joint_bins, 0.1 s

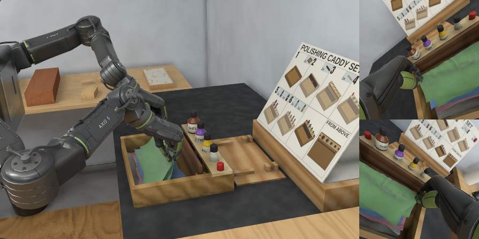R joints 65 57 -61 113 52 -75 53, 520 -234 101, 3 6 -100, 100 1 4, 0, tips 16 47 123, 16 61 125, 6 45 63, -10 43 56, -22 42 51. L joints 106 13 -111 100 -120 69 -80, 516 -22 103, 5 -5 -100, -100 -4 -4, 0, tips 16 -47 122, 16 -62 124, 7 -45 63, -10 -43 56, -22 -42 51. Torso joints 369. Base. Camera 371 -1125 591, 19 90 -39, 97 -22 -5

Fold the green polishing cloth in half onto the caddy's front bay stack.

130 129 131 130 133 125 128 0 128 128 128 128 128 128 128 128 128 128 128 128 128 128 128 131 129 130 131 132 130 127 0 128 128 128 128 128 128 128 128 128 128 128 128 128 128 128 128 128 128 128
